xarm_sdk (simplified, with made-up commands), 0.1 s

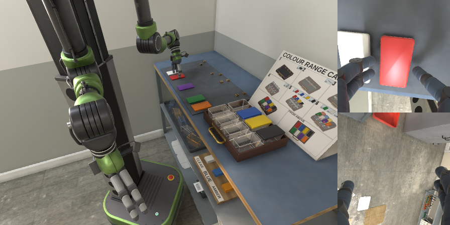R 294 -426 174, 46 -31 -83, 69 -47 56, 126, tips 0 -75 146, 12 74 147, -12 74 147. L 113 533 40, -4 6 -100, 60 -79 -7, 60, tips 0 39 146, 12 -38 147, -12 -38 147. Base. Camera 513 -628 643, -31 73 -60, 94 33 -9
right.set_servo_cartesian([293.7, -426.3, 173.9, 146.2, 0.1, 55.8])
right.set_gripper_position(850)
right.move_thumb(0.0, -74.9, 145.6)
right.move_index(11.5, 73.7, 146.7)
right.move_middle(-11.5, 73.7, 146.7)
left.set_servo_cartesian([112.8, 533.0, 39.7, -175.9, 0.0, 37.2])
left.set_gripper_position(404)
left.move_thumb(0.0, 39.1, 145.5)
left.move_index(11.5, -37.8, 146.7)
left.move_middle(-11.5, -38.0, 146.6)
base.move(0.0, 0.0, 0.0)

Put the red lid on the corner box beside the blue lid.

right.set_servo_cartesian([293.7, -426.1, 174.0, 146.2, 0.2, 55.8])
right.move_index(11.5, 73.6, 146.8)
right.move_middle(-11.5, 73.6, 146.8)
left.set_servo_cartesian([112.8, 533.7, 24.1, -179.6, -0.1, 37.2])
left.set_gripper_position(406)
left.move_thumb(0.0, 39.1, 145.3)
left.move_index(11.5, -37.7, 146.5)
left.move_middle(-11.5, -37.9, 146.4)
